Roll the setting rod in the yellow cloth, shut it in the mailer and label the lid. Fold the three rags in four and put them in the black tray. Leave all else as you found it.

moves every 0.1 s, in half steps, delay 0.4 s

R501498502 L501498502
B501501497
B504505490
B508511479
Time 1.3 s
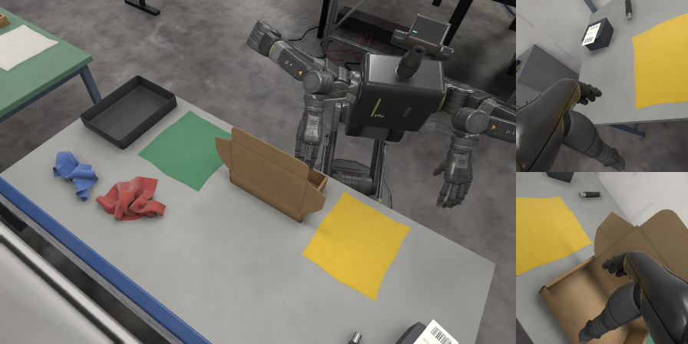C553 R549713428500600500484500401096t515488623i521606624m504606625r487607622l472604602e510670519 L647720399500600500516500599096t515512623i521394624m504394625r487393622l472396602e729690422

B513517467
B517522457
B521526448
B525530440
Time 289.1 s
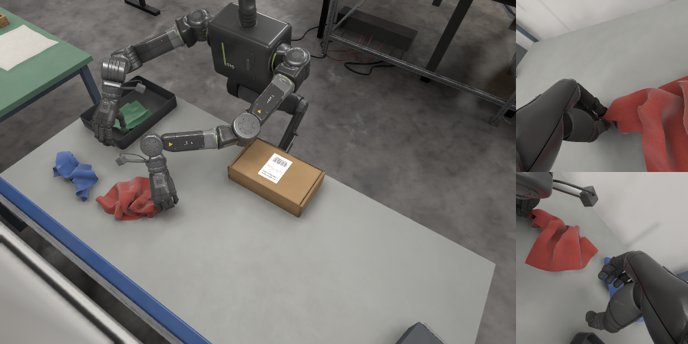C553 R384725452500600498467498405055t515512624i521582626m504582625r487582622l473584609e376713544 L427754400501600497473503596000t514456624i523449626m503457624r487453622l472451610e495712450

hold
hold
R504498499 L506494500500506500500
R506498498 L509492498500514500500
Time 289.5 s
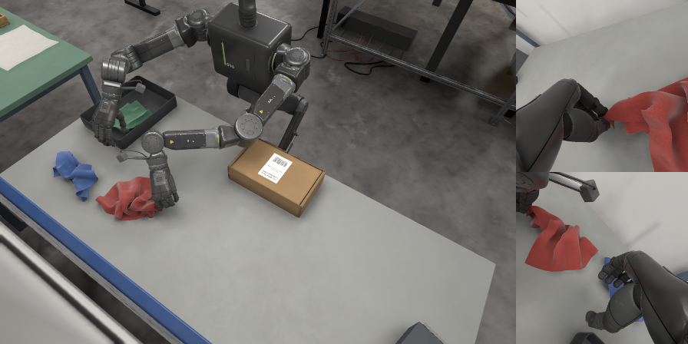C553 R384725452500600498467498405055t515512624i521582626m504582625r487582622l473584609e376713544 L427751400501600496475504597000t514456624i523449626m503457624r487453622l472451610e497712449

R509500495 L513488497498522501500
R512500493 L517488496498526501500
R514502491 L519486497500528500500
R515504493 L519486497500528500500
R516506491e504496492 L517486499501530502500e544498478
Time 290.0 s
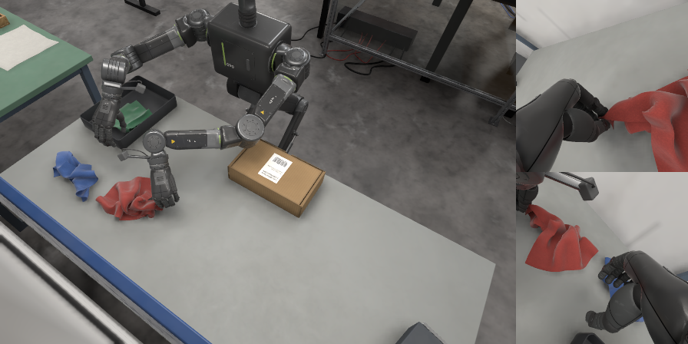C553 R385726452500600498467498405055t515512624i521582626m504582625r487582622l473584609e376713544 L428750399501600496480504598000t514456624i523449626m503457624r487453622l472451610e499712448

R515506490 L519486497500530503500
R517504489 L517486496498530501500
R517506489 L516488497500528500500
R518508487 L516488497500528500500
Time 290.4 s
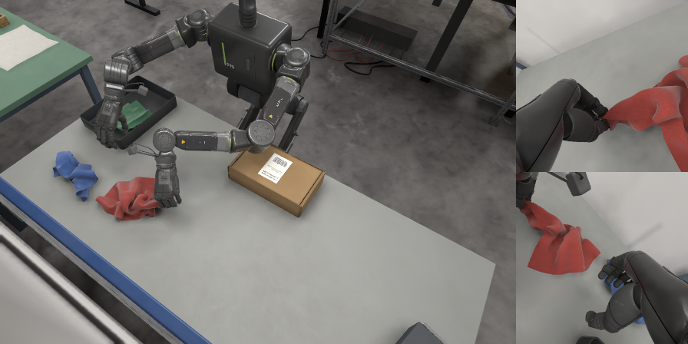C553 R387726450500600498467498406055t515512624i521582626m504582625r487582622l473584609e377714542 L431748399500600496499504600000t514456624i523449626m503457624r487453622l472451610e508714444

R518508487 L516490497500530500500
R518508487 L517492496500530500500
R518510487 L517492499500530500500
R520510486 L516492500498528501500
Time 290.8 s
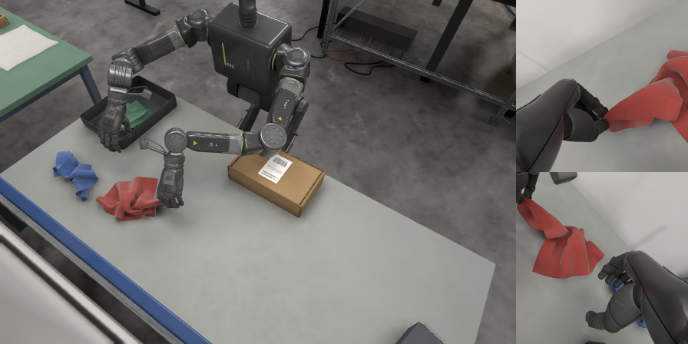C553 R390728447500600498467498405055t515512624i521582626m504582625r487582622l473584609e378714540 L434746398499600495520505598000t514455623i523449626m503457624r487453622l472451610e517713440

R521510485500502500500 L516492497498528501500
R523512484 L515492496500530500500
R524514482500502500500 L513492497501530502500
R525516479 L514492498501530502500e527492495
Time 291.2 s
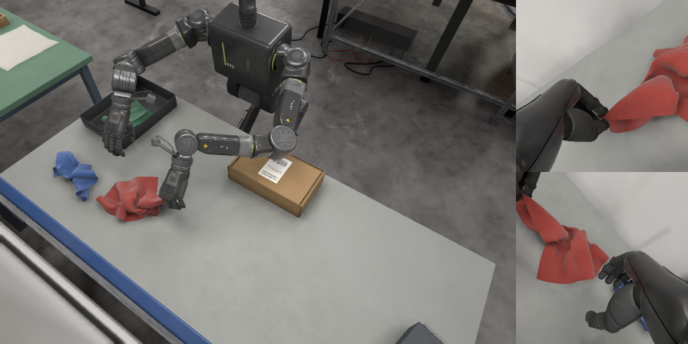C553 R393730444500600498467498405055t515512624i521582626m504582625r487582622l473584609e380715537 L437744397498600495541505591000t514455623i523449626m503457624r487453622l472451610e525714438

R525516479498504501500 L514492498500528500500
R527518480 L514492498500528500500
R529518478500502500500 L514494498500528500500
R530520477500502500500 L513494497500530500500
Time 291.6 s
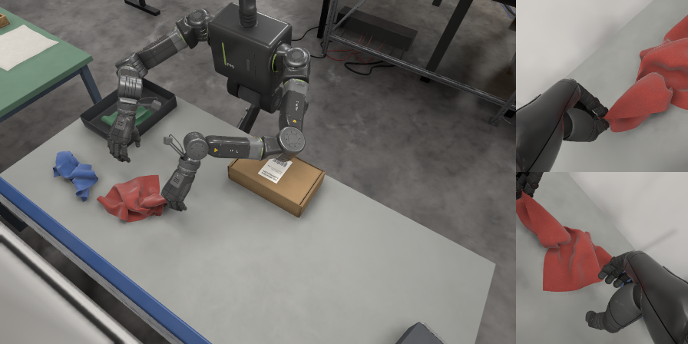C553 R398733441500600499466499406055t515512624i521582626m504582625r487582622l473584609e382716534 L440743396497600496559505580000t514454623i523449626m503456624r487453622l472451610e531714437

R529518478500502500500 L512494498500528500500
R524516482500502500500 L510496499501524502500
R517512486 L508496501501518502500
R510506494
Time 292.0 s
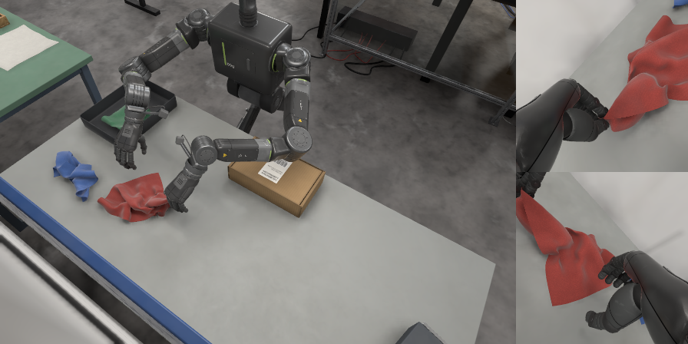C553 R403738436499600498464498407055t515512624i521582626m504582625r487582622l473584609e386717529 L443742395496600496575505566000t514454623i523449626m503456624r487453622l472451610e536713436

hold
hold
hold
hold
